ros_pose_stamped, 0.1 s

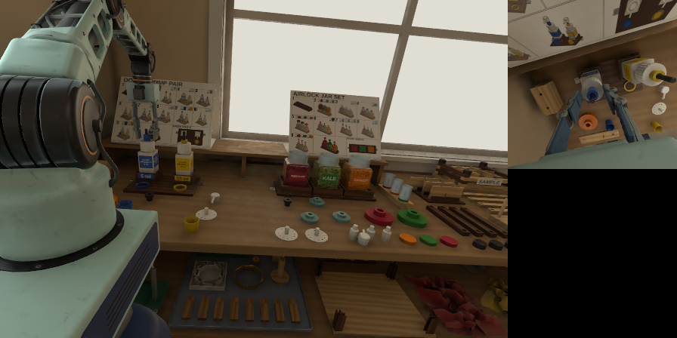R 673 133 1057, 0 0 -100, 0 -100 0, 50. Base. Camera -260 -239 1289, 94 -4 -35, -2 -100 8
pose: {position: {x: 0.6728, y: 0.1334, z: 1.0568}, orientation: {x: 1.000, y: 0.000, z: -0.002, w: 0.002}}
gripper: {position: 0.0497}
base: {forward: 0.0000, left: 0.0000, turn_left: 0.000}

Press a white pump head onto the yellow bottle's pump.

pose: {position: {x: 0.6725, y: 0.1324, z: 1.0751}, orientation: {x: 1.000, y: 0.000, z: -0.002, w: 0.002}}
base: {forward: 0.0000, left: -0.0002, turn_left: 0.000}
